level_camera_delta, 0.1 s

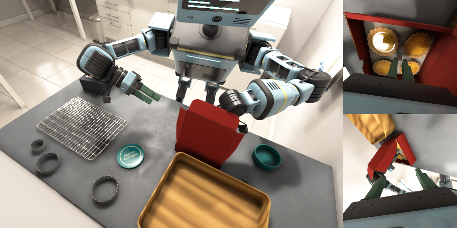R -43 442 459, 83 53 -17, -37 74 56, 82. L 174 581 385, -20 98 0, -56 -11 -82, 13. Base. Camera 628, 4 75 66, 100 -6 0

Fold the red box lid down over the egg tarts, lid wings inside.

R500500500 L500501500500500500520 B500500500
